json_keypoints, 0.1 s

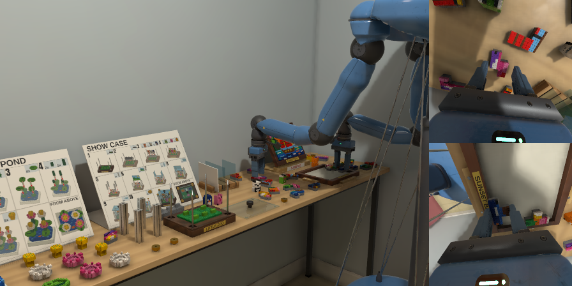R 341 -103 56, 1 0 -100, 100 1 1, 39. L 570 217 39, 0 0 -100, -26 97 0, 53. Base. Camera -747 1731 603, 71 -67 -21, -69 -73 0
{"right": {"points": [339.8, -101.9, 176.2, 311.5, -102.9, 56.0, 370.2, -102.2, 56.5]}, "left": {"points": [569.8, 216.9, 158.9, 560.5, 252.5, 39.1, 579.3, 182.4, 38.8]}, "base": [0.0, 0.0, 0.000]}

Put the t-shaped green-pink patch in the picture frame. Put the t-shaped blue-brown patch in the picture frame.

{"right": {"points": [339.1, -102.4, 172.0, 314.8, -103.3, 51.7, 365.5, -102.7, 52.2]}, "left": {"points": [569.7, 215.5, 158.5, 560.6, 251.3, 38.7, 578.9, 180.9, 38.4]}, "base": [0.0, 0.2, 0.000]}
